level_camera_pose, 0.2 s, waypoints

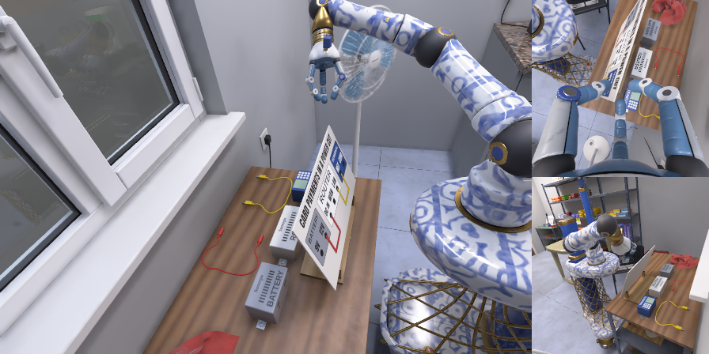R 109 384 757, -8 76 -65, -87 27 42, 29, tips 0 -23 146, 19 11 147, -19 11 146. Base. Camera 771, -11 65 75, 99 16 0
R527596439492576435413527542029t500500500i500500500m500500500 B500500500

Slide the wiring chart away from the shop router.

R527599438492575435413527541029
